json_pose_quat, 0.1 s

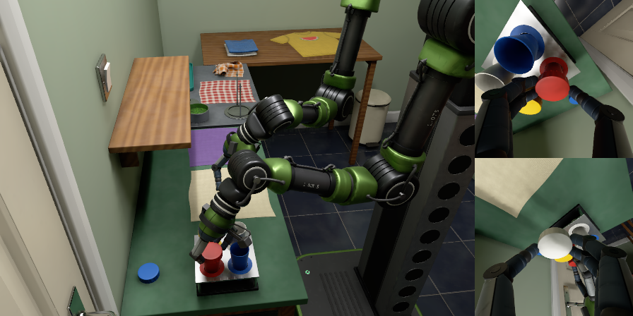R 499 101 151, 29 34 -89, -76 65 1, 45, tips 0 -30 145, 12 32 147, -12 31 147. L 559 272 116, 16 -18 -97, 74 67 -1, 45, tips 0 31 145, 12 -32 146, -12 -32 147. Base. Camera 563 869 800, -9 -81 -58, -99 12 -1
{"right": {"position": [0.499, 0.101, 0.151], "rotation": [0.209, -0.405, 0.885, 0.099], "gripper": 0.045, "thumb": [0.000, -0.030, 0.145], "index": [0.012, 0.032, 0.147], "middle": [-0.012, 0.031, 0.147]}, "left": {"position": [0.559, 0.272, 0.116], "rotation": [0.109, 0.401, 0.908, -0.052], "gripper": 0.045, "thumb": [0.000, 0.031, 0.145], "index": [0.012, -0.032, 0.146], "middle": [-0.012, -0.032, 0.147]}, "base": [0.000, 0.000, 0.000]}

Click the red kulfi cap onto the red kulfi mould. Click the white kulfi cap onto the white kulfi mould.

{"right": {"position": [0.500, 0.101, 0.151], "gripper": 0.030, "thumb": [0.000, -0.020, 0.142], "index": [0.012, 0.024, 0.144], "middle": [-0.012, 0.022, 0.145]}, "left": {"position": [0.559, 0.272, 0.115], "gripper": 0.030, "thumb": [0.000, 0.024, 0.144], "index": [0.012, -0.027, 0.145], "middle": [-0.012, -0.026, 0.146]}}
